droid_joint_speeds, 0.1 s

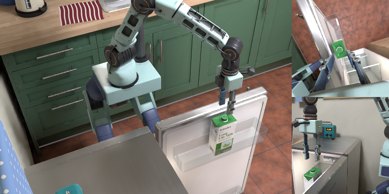R joints -20 24 20 96 -7 60 135, 431 299 930, 0 4 -100, 100 -5 0, 50. Torso joints 253. Camera 1305 -393 1987, -68 27 -68, 40 92 -4

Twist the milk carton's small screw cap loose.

[-0.03, 0.10, -0.02, 0.05, -0.04, -0.14, 0.04, 0.64, 0.000]
